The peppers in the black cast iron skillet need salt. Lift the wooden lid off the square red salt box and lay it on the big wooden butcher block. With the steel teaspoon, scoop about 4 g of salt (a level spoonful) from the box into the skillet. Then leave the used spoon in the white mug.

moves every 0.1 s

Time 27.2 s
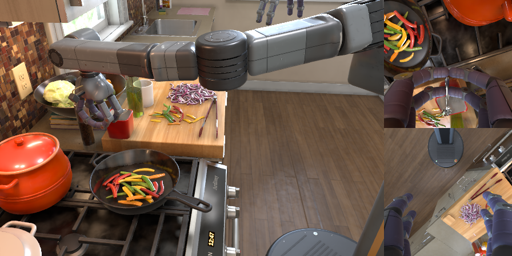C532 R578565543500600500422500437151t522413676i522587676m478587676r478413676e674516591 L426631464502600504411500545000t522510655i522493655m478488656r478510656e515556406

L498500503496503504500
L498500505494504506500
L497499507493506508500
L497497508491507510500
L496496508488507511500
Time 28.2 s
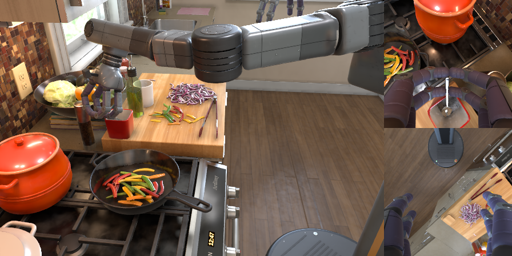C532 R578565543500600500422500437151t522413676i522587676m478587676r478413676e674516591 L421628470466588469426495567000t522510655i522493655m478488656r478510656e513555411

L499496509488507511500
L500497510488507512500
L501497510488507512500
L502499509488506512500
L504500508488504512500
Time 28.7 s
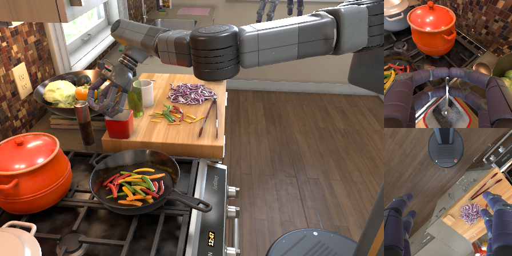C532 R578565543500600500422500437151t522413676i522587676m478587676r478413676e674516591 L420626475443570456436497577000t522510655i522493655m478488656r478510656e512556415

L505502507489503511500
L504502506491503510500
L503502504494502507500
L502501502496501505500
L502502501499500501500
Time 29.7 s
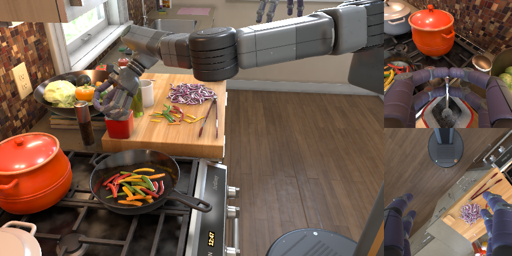C532 R578565543500600500422500437151t522413676i522587676m478587676r478413676e674516591 L423629477441566454436497577000t522510655i522493655m478488656r478510656e511557418

L503505500506498493500
L503505500506498494500
L504504501505499495500
L505503502504499496500
L506502503503499497500
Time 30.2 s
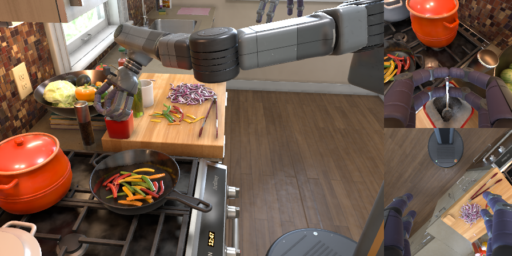C532 R578565543500600500422500437151t522413676i522587676m478587676r478413676e674516591 L425632478449576459434496575000t522510655i522493655m478488656r478510656e512557416

L505502503502499498500
L503501501502499497500
L500500497503498496500
L497499494506497495500
L497499492507496493500
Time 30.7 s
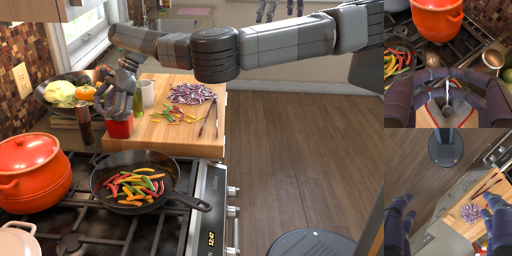C532 R578565543500600500422500437151t522413676i522587676m478587676r478413676e674516591 L425632477457582463431496572000t522510655i522493655m478488656r478509656e512557415

L497500491508496492500
L497500492509496492500
L497500492509497492500
L497501492509497492500
L498501492510496492500
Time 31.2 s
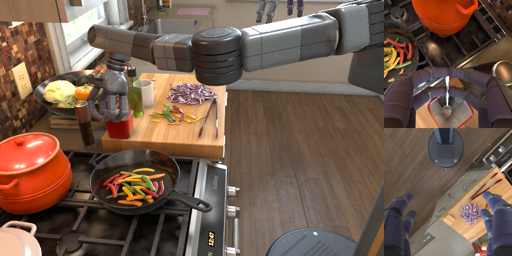C532 R578565543500600500422500437151t522413676i522587676m478587676r478413676e674516591 L424633473472593475425495566000t522510655i522493655m478488656r478509656e513556411

L499501492510496492500
L500501492510496492500
L501501491510495492500
L501500491511494493500
L501499492510494493500
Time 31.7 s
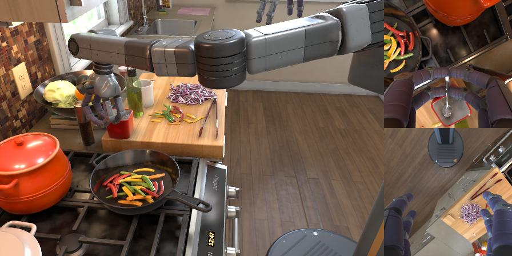C532 R578565543500600500422500437151t522413676i522587676m478587676r478413676e674516591 L425634469486599491419494558000t522510655i522493655m478488656r478509656e514556407

L502498492509495494500
L503497494509495494500
L503496494508495495500
L502495494507495496500
L501494496505496497500
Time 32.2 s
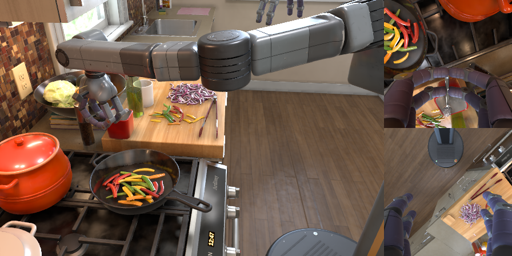C532 R578565543500600500422500437151t522413676i522587676m478587676r478413676e674516591 L427632466497600506413494548000t522510655i522493655m478488656r478509656e516555402

L501494497504498498500
hold
L500498499
hold
hold
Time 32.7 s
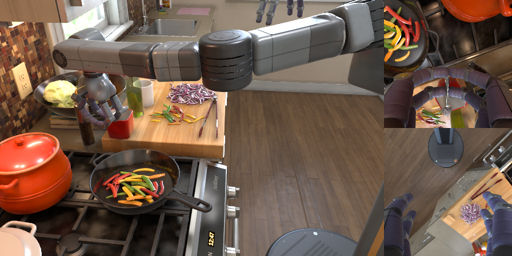C532 R578565543500600500422500437151t522413676i522587676m478587676r478413676e674516591 L427631465498600509412494547000t522510655i522493655m478488656r478509656e516555401

hold
L501500495500501499500
L502500489501502499500
L503500481502502499500
L504500476502503499500
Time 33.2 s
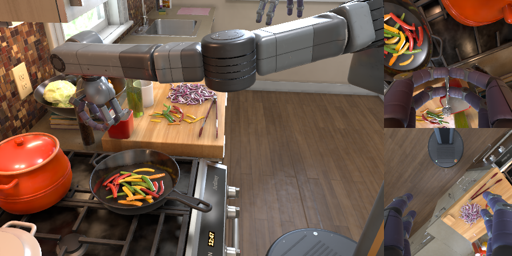C532 R578565543500600500422500437151t522413676i522587676m478587676r478413676e674516591 L427631461499599510413494549000t522510655i522493655m478488656r478509656e518554398

L505501471502505498500
L505501469503506498500
L505501468503505498500
L505501468502505499500
L506502468502506499500
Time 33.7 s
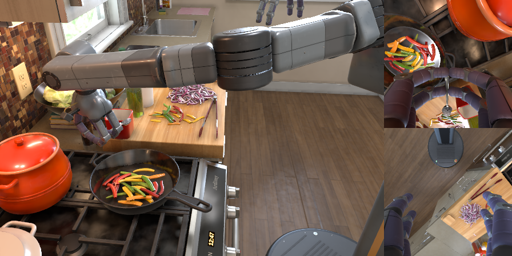C532 R578565543500600500422500437151t522413676i522587676m478587676r478413676e674516591 L431632442503599515419494558000t522510655i522493655m478488656r478509656e523549388

L506503469501506499500
L505504470500506499500
L505505469500506500500
L505505469500506501500
L506505470499506501500e508495488
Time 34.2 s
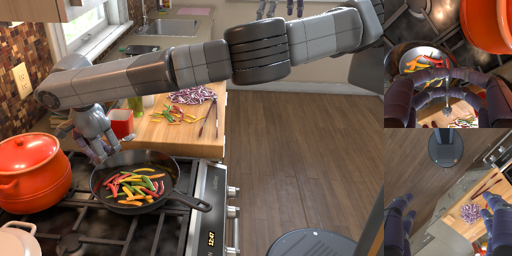C532 R578565543500600500422500437151t522413676i522587676m478587676r478413676e674516591 L434635425504599514426493567000t522510655i522493655m478488656r478509656e528544381

L506505471498506501500
L505505472498506501500
L505506472498506502500
L505505473497506504500
L506502479493505507500
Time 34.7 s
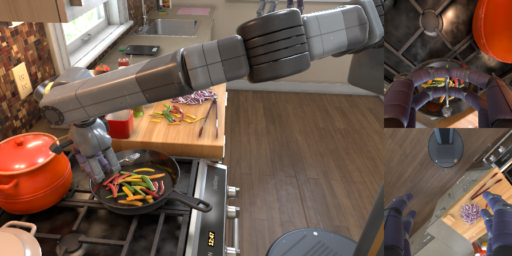C532 R578565543500600500422500437151t522413676i522587676m478587676r478413676e674516591 L437638411502599510434494575000t522510655i522493655m478488656r478509656e533540376

L506498488491503510500
L505494496489501512500
L505493502489500513500
L506493505489500514500e512486492
L506492505488500514500e511488493
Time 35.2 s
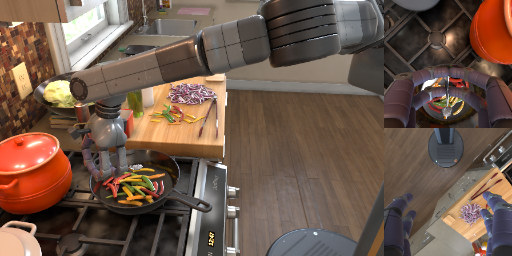C532 R578565543500600500422500437151t522413676i522587676m478587676r478413676e674516591 L439635408476596488438495578000t522510655i522493655m478488656r478509656e541531370

L505491505488500514500
L505490504489500513500
L505489505489500513500
L506488504488500514500
L506489505488500514500
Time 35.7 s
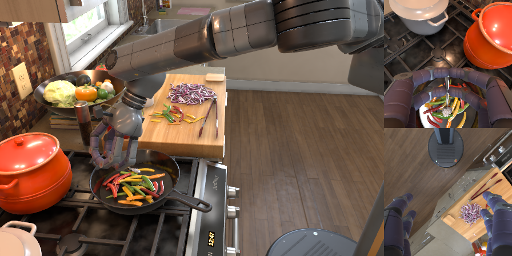C532 R578565543500600500422500437151t522413676i522587676m478587676r478413676e674516591 L441628410452582468439496579000t522510655i522493655m478488656r478509656e544525369

L506490506488500513500
L508490506488500513500
L509491507488500514500
L510491509489500514500
L511492509489500514500
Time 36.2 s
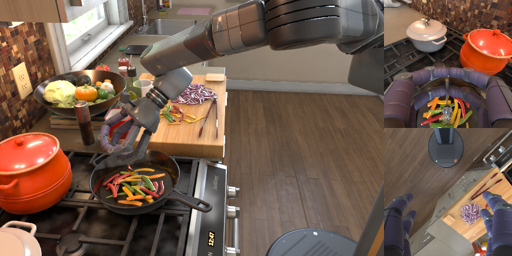C532 R578565543500600500422500437151t522413676i522587676m478587676r478413676e674516591 L445622413434558453440498580000t522510655i522493655m478488656r478509656e541525372

L511492509488500514500
L511494510489499513500
L510496508491499511500
L508498506492500509500
L506499504494500506500
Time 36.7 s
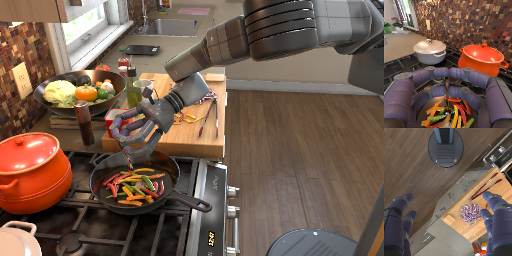C532 R578565543500600500422500437151t522413676i522587676m478587676r478413676e674516591 L449619417425536445440499580000t522510655i522493655m478488656r478509656e535531376

L505499503496500504500
hold
hold
hold
L501493505501500499500
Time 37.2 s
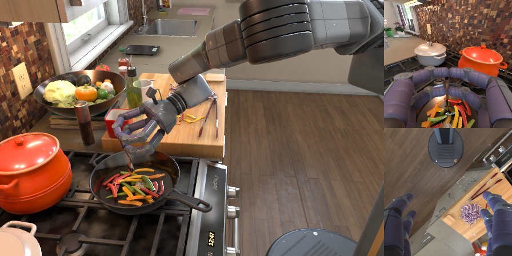C532 R578565543500600500422500437151t522413676i522587676m478587676r478413676e674516591 L451618418424531444441500580000t522510655i522493655m478488656r478509656e533532377

L501485512501501498500
L501475520502502497500e505498495
L502468527504502496500
L503467533504503495500
L503472539503504495500
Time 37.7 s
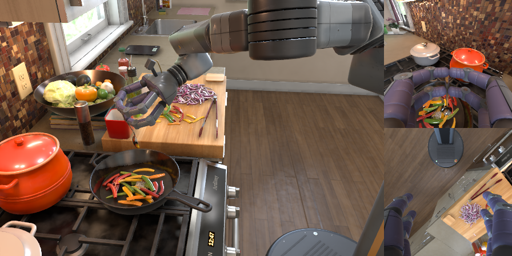C532 R578565543500600500422500437151t522413676i522587676m478587676r478413676e674516591 L451603433424540449444499583000t522510655i522493655m478488656r478509656e535531375

L504480545503504496500
L504487548502504497500
L505492550501504498500
L506495552501504498500
L507497552501504498500
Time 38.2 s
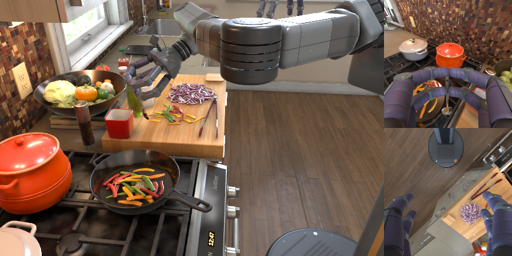C532 R578565543500600500422500437151t522413676i522587676m478587676r478413676e674516591 L454598460423546456451500587000t522510655i522493655m478488656r478509656e525544385

L507497552501504499500
L507496552501504499500
L507497553501505498500
L505497553501505499500e487523539
L504497553501505499500e488515542
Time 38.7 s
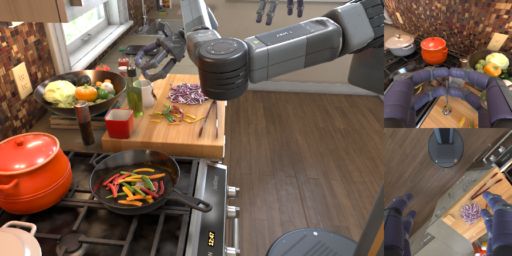C532 R578565543500600500422500437151t522413676i522587676m478587676r478413676e674516591 L456596490421550463457499591000t522510655i522493655m478488656r478509656e516561405

L501497553501505500500e488503543
L497498553501505501500e490497544
L491498553500505502500e492493545
L488499552500505502500e494488545
L483500550500505503500e496484543
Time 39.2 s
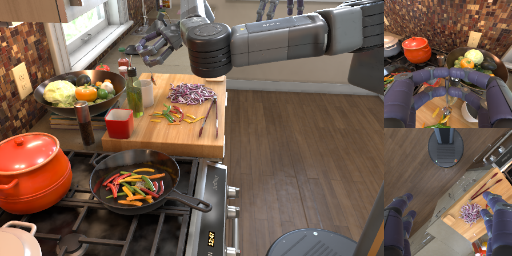C532 R578565543500600500422500437151t522413676i522587676m478587676r478413676e674516591 L451595520417548470465499594000t522510655i522493655m478488656r478509656e510560431

L479500548499506504500e498480540
L477501543499505505500e501481539
L477501538499505505500e503480535
L481502528499504504500e503483526
L486502517500503502500e503488517
